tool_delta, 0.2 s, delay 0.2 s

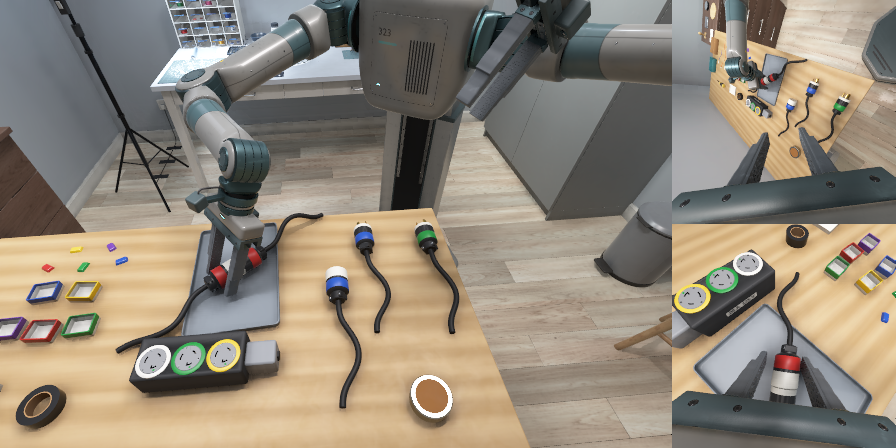R -248 559 412, -33 90 -28, -68 -2 73, 62. L 198 231 478, -57 78 -28, 60 62 51, 54. Camera 587, -2 70 71, 100 3 0

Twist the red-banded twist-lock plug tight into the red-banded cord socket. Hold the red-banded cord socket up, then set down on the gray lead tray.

R517500445504504500500 L500500500
